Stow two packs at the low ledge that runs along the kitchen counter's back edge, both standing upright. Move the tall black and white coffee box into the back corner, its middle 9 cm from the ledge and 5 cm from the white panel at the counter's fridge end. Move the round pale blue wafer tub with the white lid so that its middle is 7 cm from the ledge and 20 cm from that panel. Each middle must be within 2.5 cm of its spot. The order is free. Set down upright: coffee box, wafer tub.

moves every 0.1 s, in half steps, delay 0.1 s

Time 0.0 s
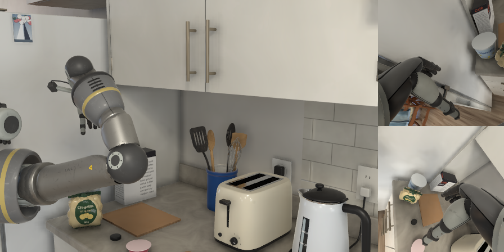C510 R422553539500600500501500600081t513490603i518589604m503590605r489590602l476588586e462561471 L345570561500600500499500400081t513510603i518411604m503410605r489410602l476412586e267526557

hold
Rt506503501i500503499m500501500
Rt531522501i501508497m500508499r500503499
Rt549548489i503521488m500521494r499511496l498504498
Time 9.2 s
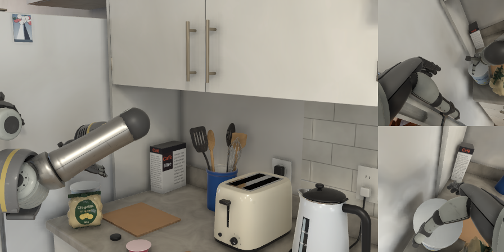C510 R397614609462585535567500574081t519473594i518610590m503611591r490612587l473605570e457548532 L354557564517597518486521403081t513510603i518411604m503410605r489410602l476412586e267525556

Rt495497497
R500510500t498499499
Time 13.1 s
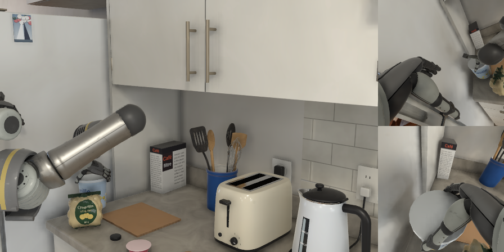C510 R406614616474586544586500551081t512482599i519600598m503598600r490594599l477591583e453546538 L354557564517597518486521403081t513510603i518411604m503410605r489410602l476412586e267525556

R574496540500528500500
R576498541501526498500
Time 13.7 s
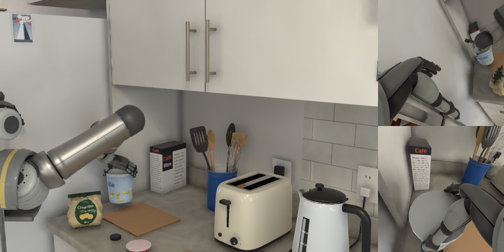C510 R431614630488586550597500523081t513481599i519599598m503597600r490593600l477591583e453548541 L354557564517597518486521403081t513510603i518411604m503410605r489410602l476412586e267525556

R578502536501520498500
R576500535501520498500
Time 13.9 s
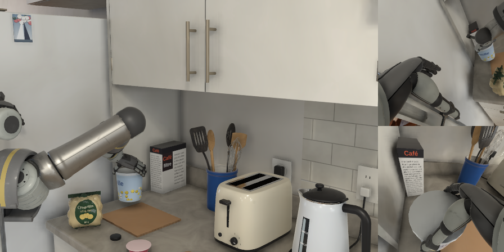C510 R440614634492586550599500516081t513481599i519599598m503597600r490593600l477591583e452549542 L354557564517597518486521403081t513510603i518411604m503410605r489410602l476412586e267525556

R574500532500520500500
R568500529500518500500
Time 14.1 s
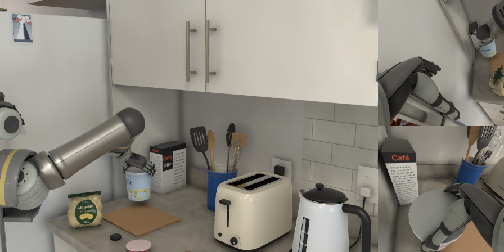C510 R449615638496586551600499508081t513481599i519599598m503597601r490593600l477591583e451550545 L354557564517597518486521403081t513510603i518411604m503410605r489410602l476412586e267525556

R559500524501514498500
R548498519501512498500t501536507i496470507
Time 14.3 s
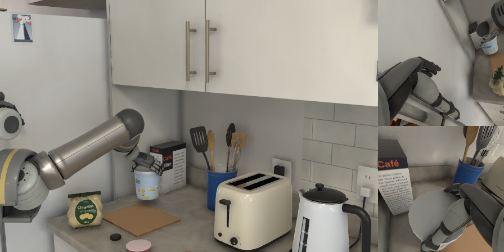C510 R456615642500586551600500502081t513481599i519599598m503597601r490593600l477591583e450551547 L355557564517597518486521403081t513510603i518411604m503410605r489410602l476412586e267525556

R539496515500510500500
R531498510500508500500
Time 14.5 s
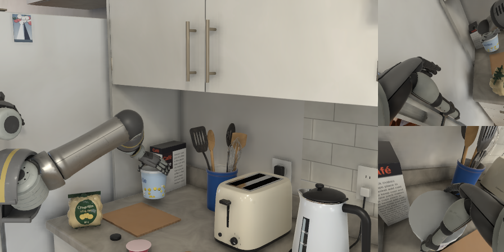C510 R461615644502586551600499497081t513481599i519599598m503597601r490593600l477591583e450552548 L354557564517597518486521403081t513510603i518411604m503410605r489410602l476412586e267525556

R519498507
hold
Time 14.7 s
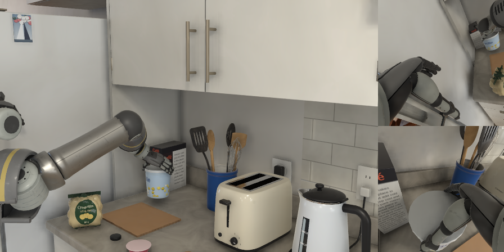C510 R465615645503586551600499495081t514481599i518599598m503597601r490593600l477591583e449553549 L354557564517597518486521403081t513510603i518411604m503410605r489410602l476412586e267525556

hold
hold
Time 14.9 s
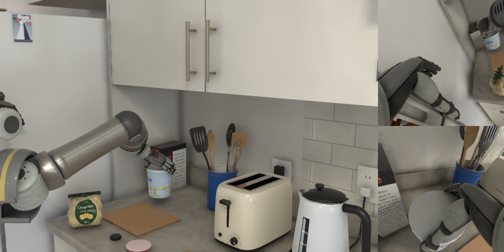C510 R465615645503586551600499495081t514481599i518599598m503597601r490593600l477591583e449553549 L354557564517597518486521403081t513510603i518411604m503410605r489410602l476412586e267525556

Rt499536507m504485503r501495502
R500496500e504504497
R498494499e506508496 L499498497502500501500e501500498
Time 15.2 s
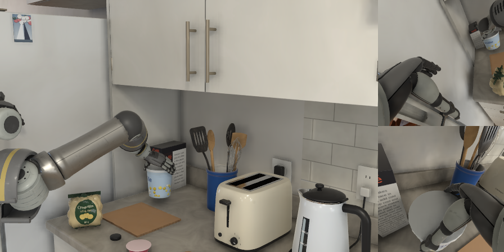C510 R465615645503586551600499495081t514481599i518599598m503596601r490593600l477591583e449553549 L354557564517597518486521403081t513510603i518411604m503410605r489410602l476412586e267524556

R499494497e509508495 Le502504501
R501496498e512514495 Le505512507
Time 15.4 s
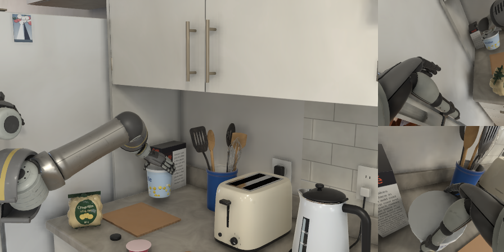C510 R465614645503586551600499495081t513480599i518598599m503596601r490592600l477591583e450554549 L354557563517597519486521403081t513510603i518411604m503410605r489410602l476412586e267525556

R502494501e517518493 L500498500e507518512
Re519524494 Le508522515
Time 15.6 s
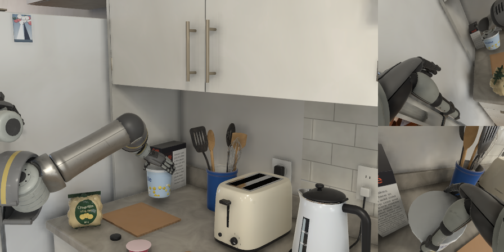C510 R465615645503586551600499495081t513480599i518598599m503596601r490592600l477591583e452556548 L354557564517597519486521403081t513510603i518411604m503410605r489410602l476412586e268527557

Re520528492 Le510522516
Re519532494 Le512524517
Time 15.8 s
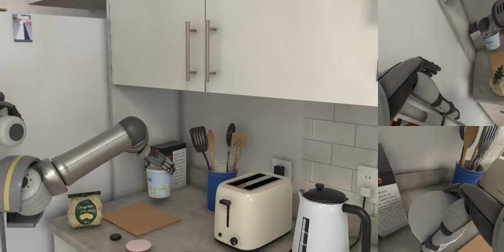C510 R465615645504586551600499495081t513480599i518598599m503596601r490592600l477591583e454559548 L354557564517597519486521403081t513510603i518411604m503410605r489410602l476412586e269530559

Re518534495 Le512524517
R498500499e517536497 L500500500e512524517
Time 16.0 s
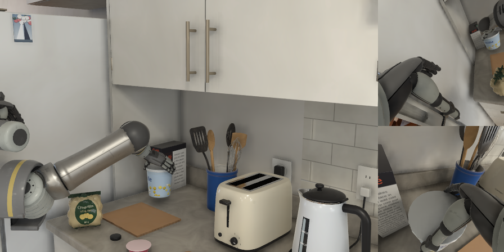C510 R465614645503586551600499495081t513480599i518598599m503596601r490592600l477591583e456563547 L354557564517597519486521403081t513510603i518411604m503410605r489410602l476412586e270532561

Rt499536507i496472506m504486502r501495502e514532498 Le515526523
R500500500e511528501 L498500499e520528532
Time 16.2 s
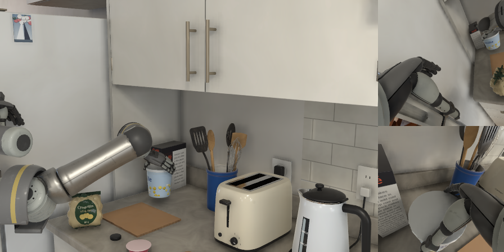C510 R465615645503586551600499495081t513480599i518598599m503596601r490592600l477591583e458567547 L354557564517597519486521403081t513510603i518411604m503410605r489410602l476412586e272535564

R500500500e506518501 L500502500e519524529
Re504510502 Le512514517
